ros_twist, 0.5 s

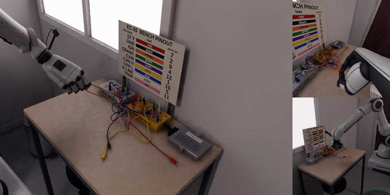R 587 209 187, 45 4 -89, 10 -99 1, 0, tips 23 60 154, 27 74 157, 10 64 89, -14 61 79, -31 59 72. Base. Camera 57 -570 778, 65 51 -57, 65 -76 6

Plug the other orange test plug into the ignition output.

twist: {linear: {x: -0.025, y: 0.000, z: -0.003}, angular: {x: 0.00, y: 0.00, z: 0.00}}
gripper: {position: 0.000}
thumb: {thumb_x: 0.000, thumb_y: 0.000, thumb_z: 0.000}
index: {index_x: 0.000, index_y: 0.000, index_z: 0.000}
middle: {middle_x: 0.000, middle_y: 0.000, middle_z: 0.000}
ring: {ring_x: 0.000, ring_y: 0.000, ring_z: 0.000}
little: {little_x: 0.000, little_y: 0.000, little_z: 0.000}
cmd_vel: {linear: {x: 0.000, y: 0.000}, angular: {z: 0.000}}
